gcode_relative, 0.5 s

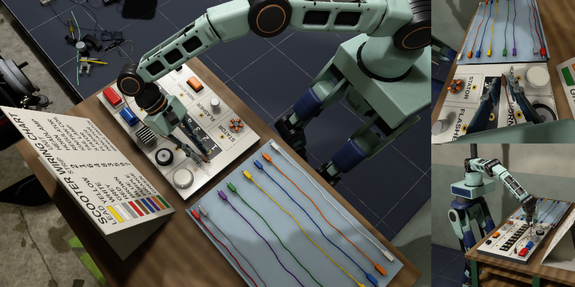R 582 -70 66, -29 60 -74, 90 44 0, 24. Base. Camera 729 269 945, -21 -35 -91, -87 50 1

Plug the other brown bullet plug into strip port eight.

G91 G1 X-1.4 Y4.1 Z-13.0
